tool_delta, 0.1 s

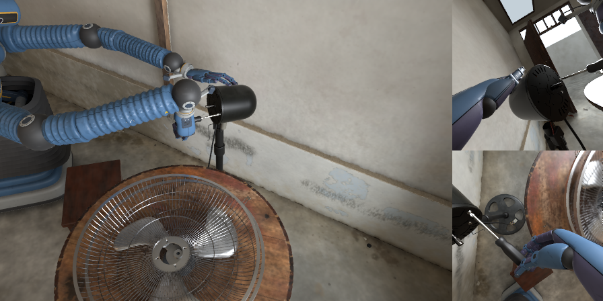R -128 764 855, -35 58 74, 22 82 -53, 20, tips 13 28 144, 25 63 144, 6 63 144, -11 50 136. L -20 807 1045, 49 68 -55, -74 65 15, 19, tips 62 -120 84, 32 -152 120, -15 -155 126, -22 -144 125. Camera 1616, 3 73 68, 100 -5 0

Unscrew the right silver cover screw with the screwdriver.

R503501500494500500485t504526497i496479492m499487494r501492496 L502516513491501497485t500499500i499523515m494516509r507514508
